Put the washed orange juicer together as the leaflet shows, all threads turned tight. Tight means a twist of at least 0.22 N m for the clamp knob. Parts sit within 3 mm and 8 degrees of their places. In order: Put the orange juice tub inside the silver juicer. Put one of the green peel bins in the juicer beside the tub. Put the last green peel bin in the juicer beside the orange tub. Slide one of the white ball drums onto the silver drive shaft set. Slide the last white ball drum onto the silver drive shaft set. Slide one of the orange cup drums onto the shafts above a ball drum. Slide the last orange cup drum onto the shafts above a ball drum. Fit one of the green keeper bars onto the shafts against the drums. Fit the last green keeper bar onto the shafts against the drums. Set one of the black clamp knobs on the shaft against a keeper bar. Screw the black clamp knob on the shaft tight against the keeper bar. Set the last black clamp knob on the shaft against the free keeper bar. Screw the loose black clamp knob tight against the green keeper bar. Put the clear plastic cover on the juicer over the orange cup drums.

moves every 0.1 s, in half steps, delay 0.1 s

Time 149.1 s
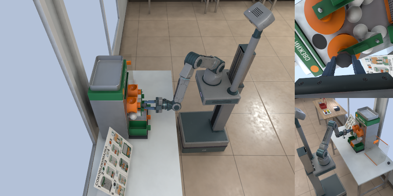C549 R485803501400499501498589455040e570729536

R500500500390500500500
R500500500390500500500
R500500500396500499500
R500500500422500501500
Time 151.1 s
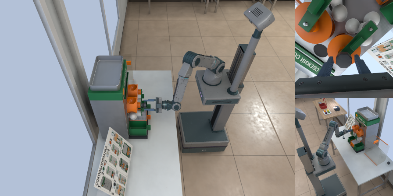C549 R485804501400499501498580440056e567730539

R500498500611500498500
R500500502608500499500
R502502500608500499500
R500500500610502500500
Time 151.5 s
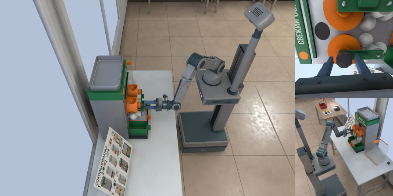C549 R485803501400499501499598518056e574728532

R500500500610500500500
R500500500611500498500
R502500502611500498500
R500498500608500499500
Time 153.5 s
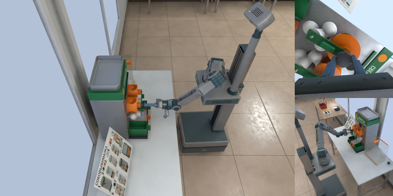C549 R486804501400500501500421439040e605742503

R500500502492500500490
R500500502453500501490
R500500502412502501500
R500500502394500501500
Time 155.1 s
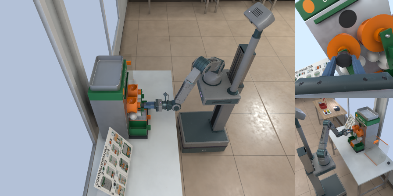C549 R485804501400499502501547588040e582729523

R500500502390500500500
R500500502390500500500
R500500502390500500500
R500500502389500502500e474502525
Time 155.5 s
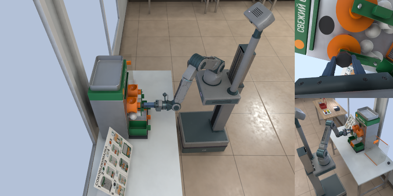C549 R485804501400499501500597526040e575729530

R500500502389500502500
R500500502390500500500
R500500502390500500500
R500500502390500500500
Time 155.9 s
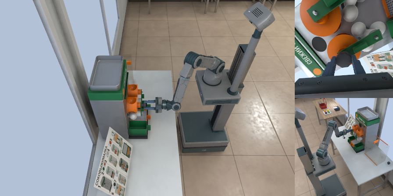C549 R485803501400499501499584446040e570729537

R500500502390500500500
R500500502390500500500
R500500502396500501500
R500500502422500501500
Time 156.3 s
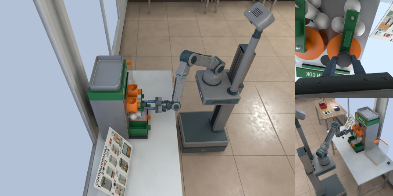C549 R485803501400499501499518402040e563731544

R500500502453500501500
R500500502478500500500e498500502
hold
hold
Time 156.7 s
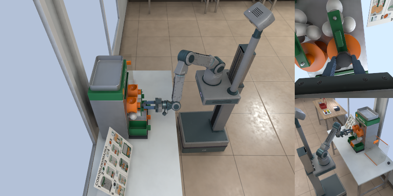C549 R485803501400499501499486401040e559732548

hold
R500500500502500500516
hold
hold
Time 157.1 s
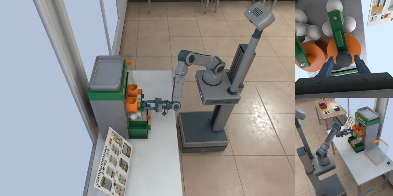C549 R485803501400499501499487401056e560732547

hold
R500500500520500500500
R500500500555500499500
R500500500582500498500
R502498500590500500500
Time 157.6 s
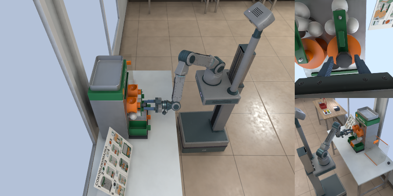C549 R484804501400499501499506400056e561732546

R502498502576500499500
R500500502551500500500
R500500500527500499460
R500500500510500500460
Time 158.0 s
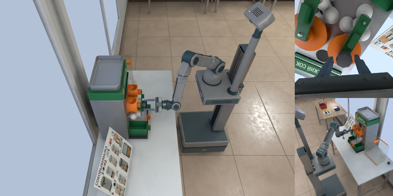C549 R485803501400499501499557418056e565730541

R500498500502500500460
R500500502500502500490
R500500502490502500490
R500500502475500501490
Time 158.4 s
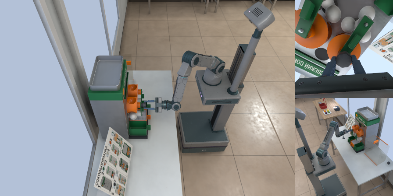C549 R485803501400499501499561421040e566730540

R500500502459500502500
R500500500443500501500
R500500500445500499500
R500498500461500500500
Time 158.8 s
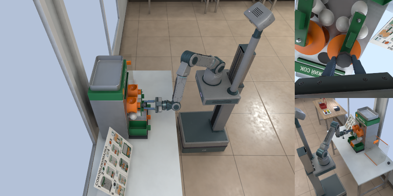C549 R485804501400499501499537407041e563731543

R500498500478500500500
hold
hold
R500498502496500501530
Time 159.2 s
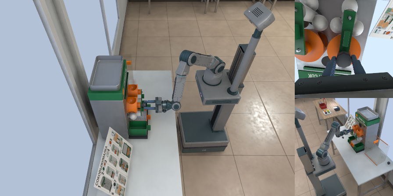C549 R485804501400500501499522402040e562731545

hold
hold
R500502500
R504502499
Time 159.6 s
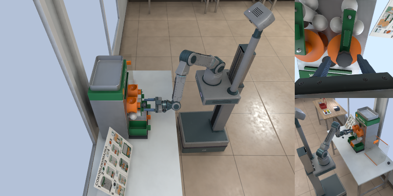C549 R485803501400499501499520402070e562731545

R529500500
R552500506500502498500
R549508540507506487500
R531520580513510474500
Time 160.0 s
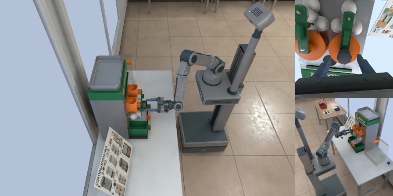C549 R490804502400500501499520402070e563729544

R517524606515510466500e520446553
R514526611515510464500
R516528611515508466500
R516528613515506466500
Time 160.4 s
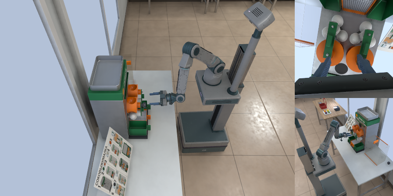C549 R496809522403521509498531405070e567719554

R516528613515504468500
R516528611515502468500
R517528609512500470500
R516526611512500470500
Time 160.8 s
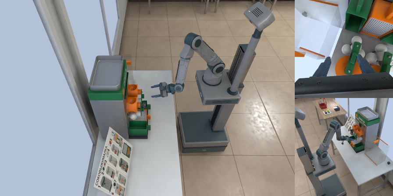C549 R499815546411542515504541409070e572711567

R518528612512498470500
R519530610512496472500
R519530608510494471500
R519528608510494471500
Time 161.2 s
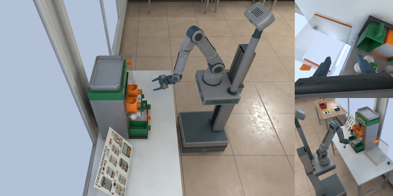C549 R503821570422559519515547413070e575706579

R521528608508492473500
R521530606506490473500
R523530609506490471500
R523530607506490471500
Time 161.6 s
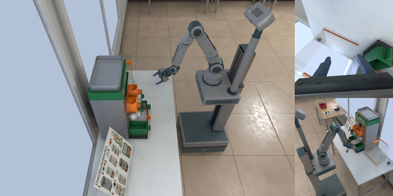C549 R508828594435573518530547417070e578704591

R524532605504490470500
R526534605502488468500
R526532605500486467500
R528532606498486467500
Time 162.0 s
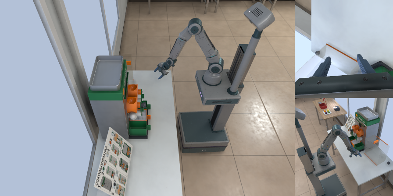C549 R513835617452586516547541422070e578705602

R528532602495486466500
R529534600493486464500
R530532596493486464500
R531530590493486466500e477542553
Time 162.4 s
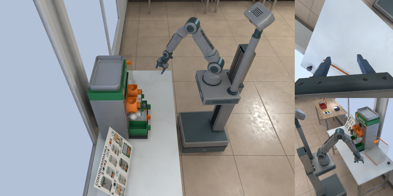C549 R520842640474596509564524427070e575711614

R532530586492488470500
R531532588491490474500
R528534591495494483500
R529534598
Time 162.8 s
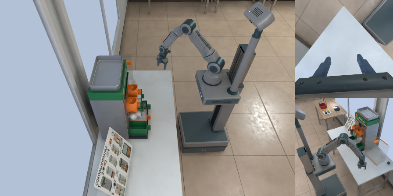C549 R527849659497600502574503433070e571721626

R531534600500500500500
R532534596
R527528579
R521516557
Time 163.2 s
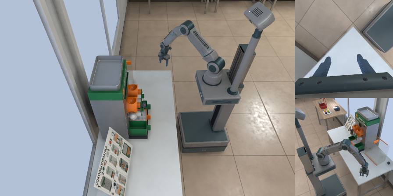C549 R533856681500600501575501434070e572731640

R511506529
hold
hold
R500498500
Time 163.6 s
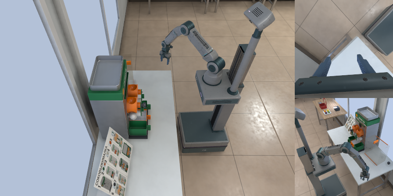C549 R536859688500600501575501434070e574734644

hold
hold
B502500500
B509500500
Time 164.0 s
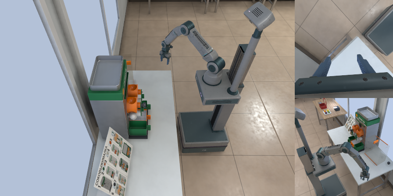C549 R536858688500600501575501434070e574734644

B519500500
B529500500
B538500500
B546500500
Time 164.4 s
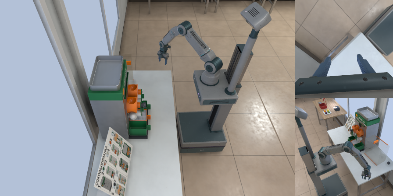C549 R529858688499600501575501434070e567734644

B553500499
B559500499
B564500499
B567500500
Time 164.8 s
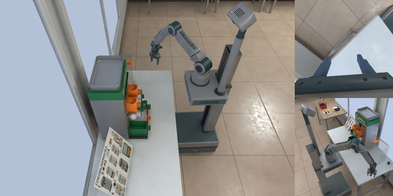C549 R507858687499600501575501434070e544734643

B568500500
B568500500
B567500499
B564500499
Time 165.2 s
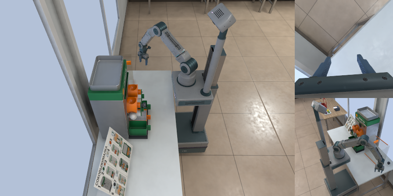C549 R477858686500600501575501434070e515734642

B560500499
B555500500
B548500500
B540500500
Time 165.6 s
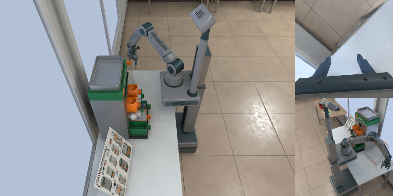C549 R451858686500600501575501433070e488734641

B531500500
B522500500
B512500500
hold
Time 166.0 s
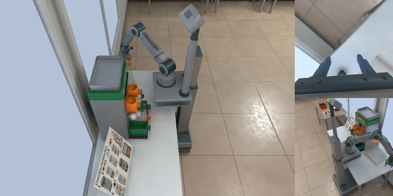C549 R436859685500600501575501433070e474734641

hold
hold
hold
hold
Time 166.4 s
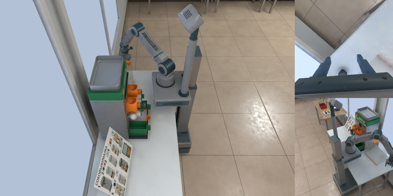C549 R436858685500600501575501433070e473734641

hold
E499501
E484511
E458528
E434545
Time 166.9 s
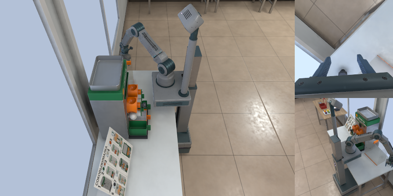C549 R436858685500600501575501433070e473734641

E426550
E441540
hold
hold
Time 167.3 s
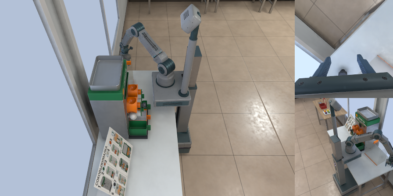C549 R436858685500600501575501433070e473734641

hold
hold
hold
hold
R497502496
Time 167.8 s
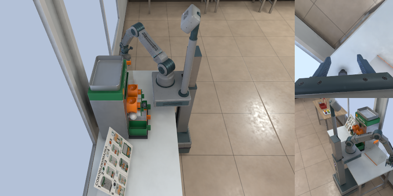C549 R436858685500600501575501433070e473734641

R481510481495500505500
R460518459487500510500
R439528442482500515500
R429532430479500519500
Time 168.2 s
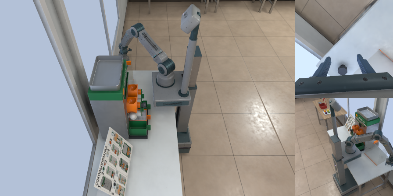C549 R430861679495600495575501433070e473736642

R438528438482500517500
R457520456486500512500
R476510475
hold
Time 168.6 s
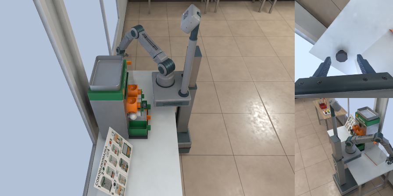C549 R418867668484597483575500434070e472742646

R498498498500500502500
hold
hold
R481518493
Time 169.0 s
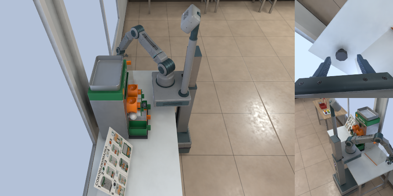C549 R417867667483597483575501434070e472742646

R463536485
R470544486
R489538492
R499528496
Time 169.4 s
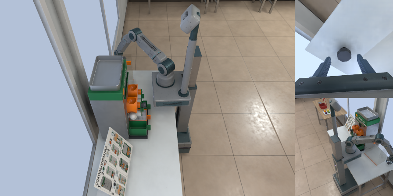C549 R412874665484597483575501434070e468748645

R500520498
R498510498
hold
hold
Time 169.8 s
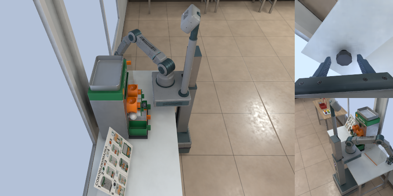C549 R412878665483597483575501434070e467752646

R500500500500498500460
R500500500500498500460
R500500500500500500460
R500500500500500500460
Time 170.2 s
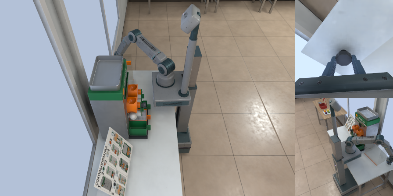C549 R412878665484597483575501434040e467752646

R500498500
R500486500
R500476500
R502470500
R502472500
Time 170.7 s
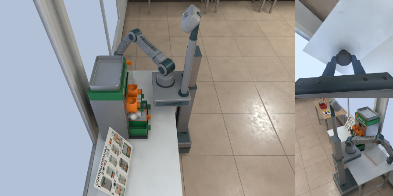C549 R412875665484597483575501434040e467750646

R500482500
hold
hold
hold
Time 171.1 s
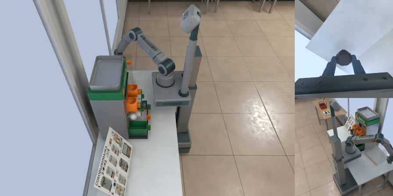C549 R412871665484597483575501434040e468747645

R503478504
R503452508
R506428511e525452492
R510416513e531446491
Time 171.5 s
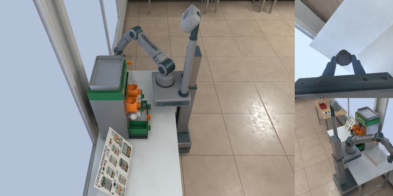C549 R412864666484597483575501434040e469743644

R512408514498502498500
R512408510
R513408506
R515408504500500500500
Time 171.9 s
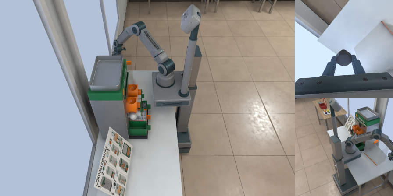C549 R415845668484597482575500434040e476731641

R514408502
R514414500
R510430501500500500500
R506448501
